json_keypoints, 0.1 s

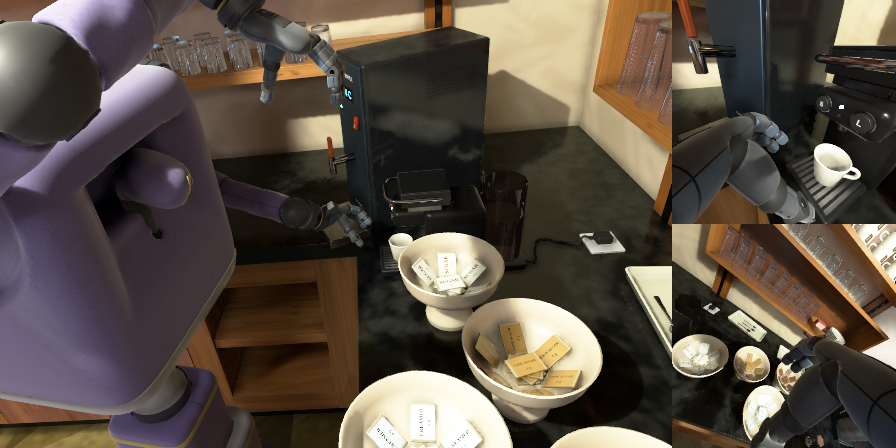R 408 71 1518, 0 0 -100, 100 0 0, 83, tips 17 -11 104, 26 92 107, 7 92 107. L 375 461 1012, 68 0 -73, 0 -100 0, 73, tips 17 4 106, 26 -84 107, 7 -84 107. Camera 626 -542 1728, -25 80 -55, 97 23 -11
{"right": {"points": [407.8, 71.1, 1637.9, 356.3, 70.9, 1518.1, 458.9, 70.9, 1517.8], "thumb": [16.7, -10.8, 104.2], "index": [26.3, 91.7, 106.6], "middle": [7.2, 91.7, 106.6]}, "left": {"points": [292.9, 461.3, 1099.9, 374.8, 415.2, 1012.1, 374.7, 507.8, 1012.2], "thumb": [16.9, 4.2, 105.6], "index": [26.3, -84.0, 106.6], "middle": [7.2, -84.0, 106.6]}}

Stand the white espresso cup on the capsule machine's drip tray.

{"done": true}
